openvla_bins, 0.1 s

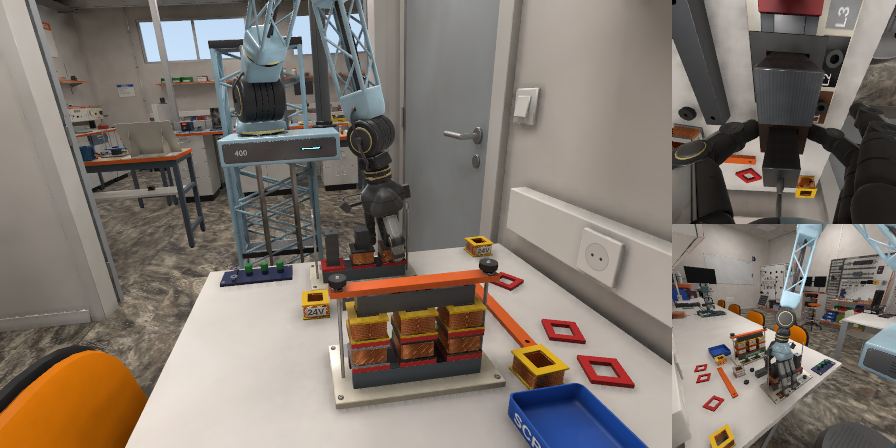R 137 62 864, 22 91 34, -12 -32 94, 55, tips 0 -42 168, 30 94 176, 0 37 168, -30 107 171. Camera 430, -6 -94 -34

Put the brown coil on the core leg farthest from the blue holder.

128 125 127 128 128 128 99 128 128 128 128 129 128 128 128 128 128 128 128
